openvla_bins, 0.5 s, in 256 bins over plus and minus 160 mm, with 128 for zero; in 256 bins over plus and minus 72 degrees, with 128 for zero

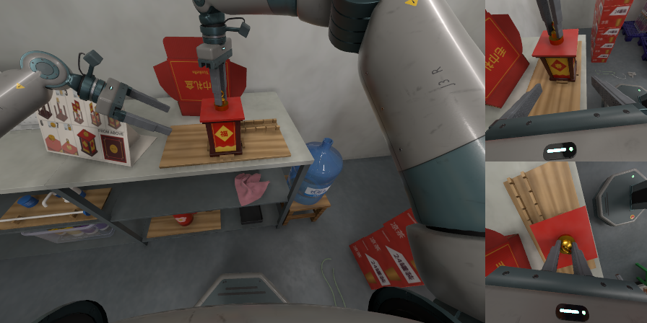R -77 -220 569, 0 67 74, -35 70 -63, 27. L -254 -143 538, 72 24 65, 33 71 -63, 128. Base. Camera 1349, 0 -67 -74

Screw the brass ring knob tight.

128 128 128 128 128 128 80 128 128 128 128 128 128 255 128 128 128
